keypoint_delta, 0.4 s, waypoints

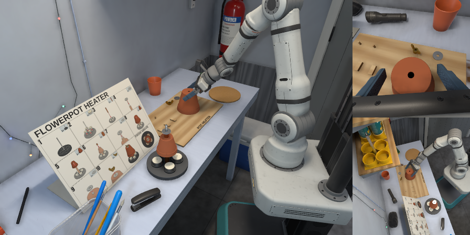R 58 601 1072, -70 70 17, 24 0 97, 100. Camera 1500, 0 57 82, 100 0 0

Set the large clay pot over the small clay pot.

R500502500506499528492499471
